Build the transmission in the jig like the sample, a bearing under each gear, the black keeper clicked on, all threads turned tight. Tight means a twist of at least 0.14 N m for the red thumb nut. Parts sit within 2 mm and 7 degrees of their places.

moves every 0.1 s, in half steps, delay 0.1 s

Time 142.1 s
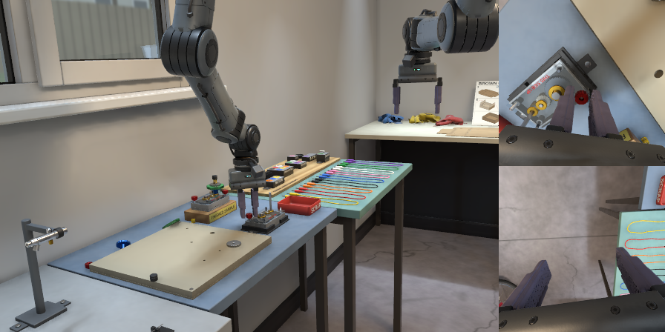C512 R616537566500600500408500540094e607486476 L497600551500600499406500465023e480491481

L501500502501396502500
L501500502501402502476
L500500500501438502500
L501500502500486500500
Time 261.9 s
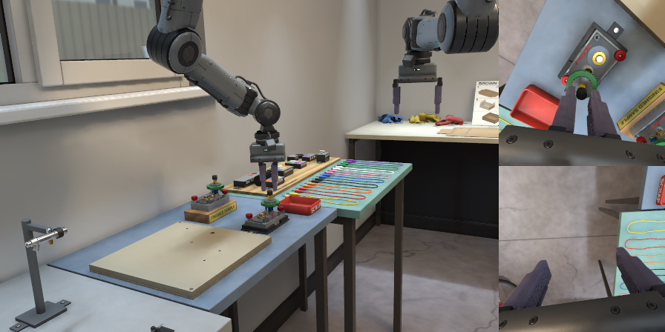C512 R616537566500600500408500540094e607487476 L513585564500600500401500512020e463487507

L500502500
L500502500
L500504500
L499508498
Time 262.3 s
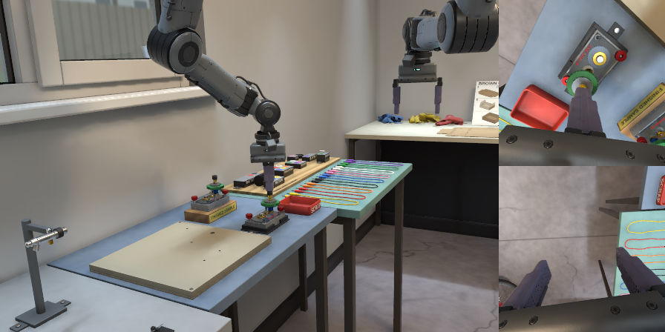C512 R616537566500600500408500540094e607487476 L513586563500600500401500512000e463487507

hold
hold
hold
L498510496
L497514495
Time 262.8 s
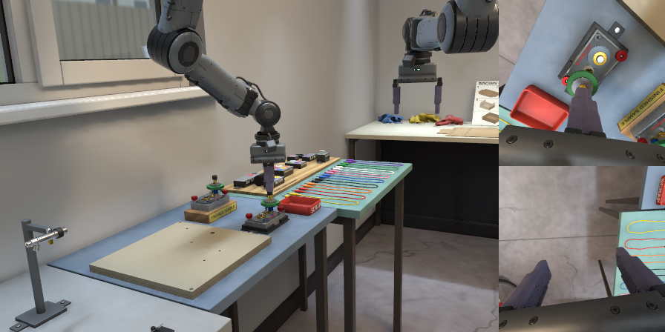C512 R616537566500600500408500540094e607487476 L513586564500600501401500512000e463487508

L496516491
L496518491
L498520490
L497522488
hold
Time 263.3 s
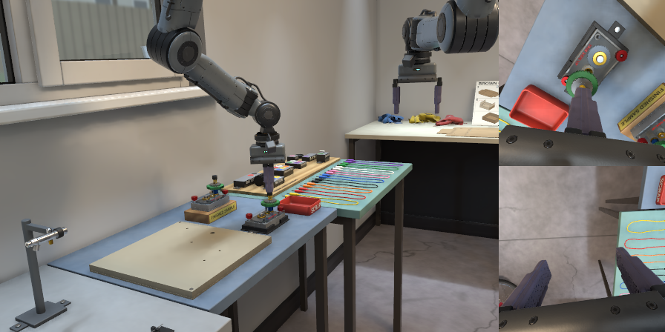C512 R616537566500600500408500540094e607487476 L512587564500600501401500512000e463487507

hold
L499512494e498498510
L499500498
L501484502
L501466502500500500540
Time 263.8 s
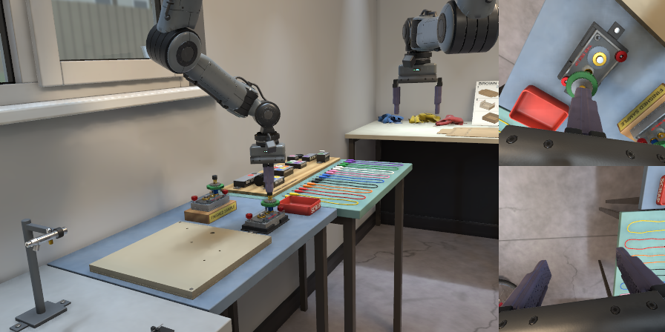C512 R616538566500600500408500540094e607487476 L512586563500600500401500512000e462487508

L492448506500500500540
L480440509500500500540
L463446515500500500540
L452458520500500500540
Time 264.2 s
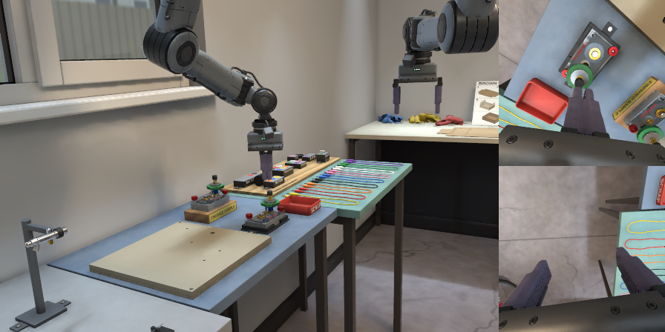C512 R616537566500600500408500540094e607487476 L510574565500600501401500512017e460487504

L456474518500500500535
L471486514
L487494506
L496498502
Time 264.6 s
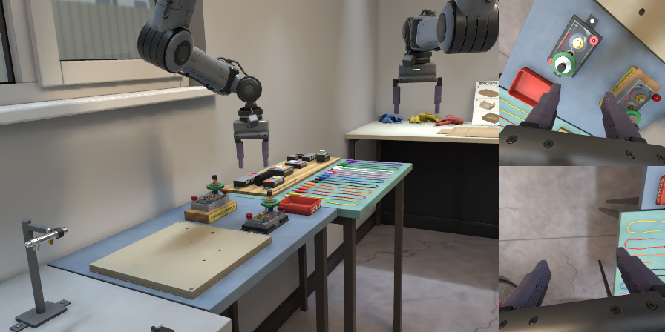C512 R616537566500600500408500540094e607487476 L501569568501600501401501512060e459486505

hold
hold
hold
hold
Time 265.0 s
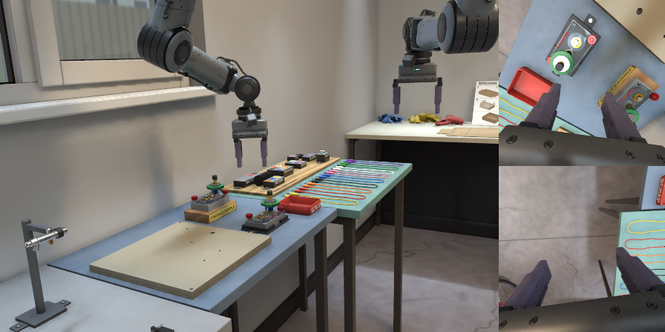C512 R616537566500600500408500540094e607487476 L501569568500600501401500512060e459486505

hold
hold
hold
hold
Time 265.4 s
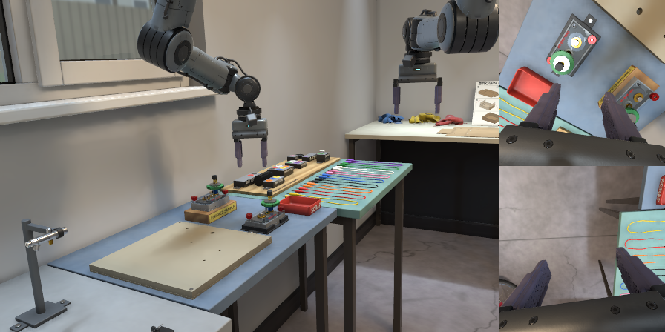C512 R616537566500600500408500540094e607487476 L501569568500600501401500512060e459486505

done
